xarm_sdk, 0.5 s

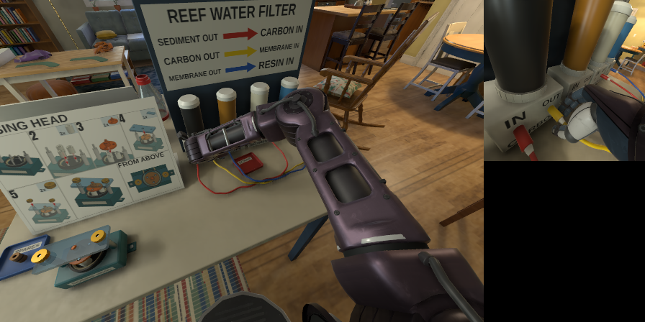R 611 -17 45, 37 26 -89, 57 -82 0, 23, tips 13 22 105, 20 58 105, 6 57 105, -8 34 53, -18 33 48. Base. Camera 133 -22 499, 67 -16 -72, -23 -97 0
arm.set_servo_cartesian([611.0, -17.1, 45.1, 180.0, -27.0, 34.6])
arm.set_gripper_position(243)
arm.move_thumb(12.6, 21.7, 104.5)
arm.move_index(20.0, 57.6, 105.3)
arm.move_middle(6.0, 57.0, 105.1)
arm.move_ring(-8.1, 33.9, 53.3)
arm.move_little(-17.9, 32.9, 48.2)
base.move(0.0, 0.0, 0.0)

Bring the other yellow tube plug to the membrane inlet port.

arm.set_servo_cartesian([590.8, -20.5, 71.1, 180.0, -27.0, 34.6])
arm.set_gripper_position(256)
arm.move_thumb(12.7, 21.2, 104.2)
arm.move_index(20.1, 58.1, 105.3)
arm.move_middle(5.1, 57.9, 104.9)
arm.move_ring(-8.1, 33.8, 55.0)
arm.move_little(-17.7, 32.8, 50.3)
base.move(-0.3, 0.0, 0.0)
